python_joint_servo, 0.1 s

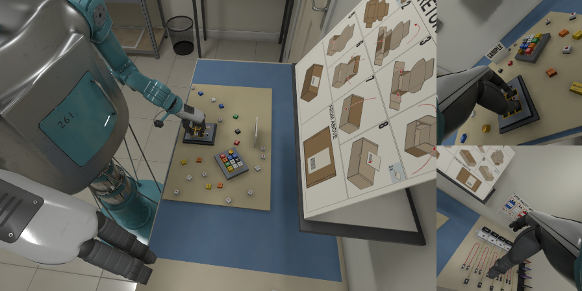R joints 126 54 -80 97 -92 97 -137, 472 -287 529, 0 0 -100, 100 0 0, 96, tips 15 -12 123, 21 106 124, 4 106 125. L joints -9 19 -23 131 -16 -87 50, 339 216 43, 0 0 -100, -93 -38 0, 7, tips 15 -31 124, 16 -62 126, 7 -45 63. Torso joints 405. Base. Camera 628 -307 818, -20 52 -83, 95 32 -3
right.servo_j([2.193, 0.946, -1.393, 1.696, -1.606, 1.686, -2.398])
right.gripper.move(0.096)
right.move_thumb(0.015, -0.012, 0.123)
right.move_index(0.021, 0.106, 0.124)
right.move_middle(0.004, 0.106, 0.125)
left.servo_j([-0.164, 0.332, -0.404, 2.279, -0.287, -1.516, 0.866])
left.gripper.move(0.007)
left.move_thumb(0.015, -0.031, 0.124)
left.move_index(0.016, -0.062, 0.126)
left.move_middle(0.007, -0.045, 0.063)
torso.move(0.405)
base.move(0.000, 0.000, 0.000)

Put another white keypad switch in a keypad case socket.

left.servo_j([-0.152, 0.329, -0.400, 2.303, -0.280, -1.549, 0.851])
left.gripper.move(0.008)
left.move_thumb(0.015, -0.032, 0.124)
left.move_index(0.015, -0.063, 0.126)
left.move_middle(0.007, -0.043, 0.067)
